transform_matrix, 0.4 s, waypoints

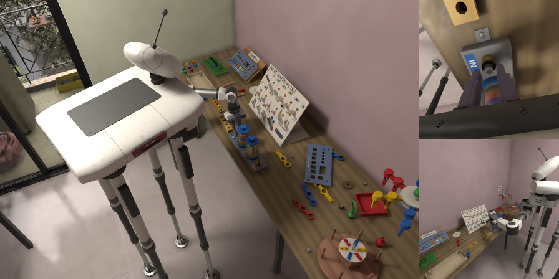R 605 51 71, -5 -19 -98, 95 -31 1, 24. Base. Camera -294 -949 1334, 41 58 -70, 76 -64 -10
matrix: 0.303 0.951 -0.055 0.605 0.931 -0.308 -0.195 0.051 -0.202 0.008 -0.979 0.071; gripper: 0.024
base: 0.000 0.000 0.000

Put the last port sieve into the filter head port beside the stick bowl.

matrix: 0.435 0.896 -0.086 0.604 0.876 -0.444 -0.190 0.033 -0.208 0.008 -0.978 0.211
